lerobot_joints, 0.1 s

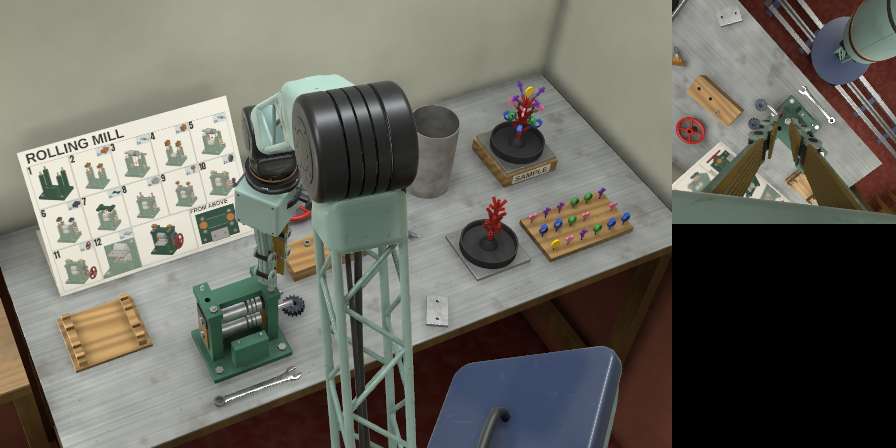R joints 101 16 120 0 44 132, -84 -574 209, 0 -1 -100, 81 59 0, 22. Torso joints 33. Base. Camera 411 469 1611, -34 -58 -74, -88 47 4
{"j1.pos": 101.4, "j2.pos": 16.1, "j3.pos": 119.6, "j4.pos": 0.5, "j5.pos": 43.9, "j6.pos": 131.9, "grip.pos": 13, "t1.pos": 33.0, "forward.pos": 0.0, "left.pos": 0.0, "turn_left.pos": 0.0}

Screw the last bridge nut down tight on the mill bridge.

{"j1.pos": 102.5, "j2.pos": 17.6, "j3.pos": 116.9, "j4.pos": 0.1, "j5.pos": 45.5, "j6.pos": 116.1, "grip.pos": 13, "t1.pos": 32.8, "forward.pos": 0.1, "left.pos": 0.0, "turn_left.pos": 0.0}
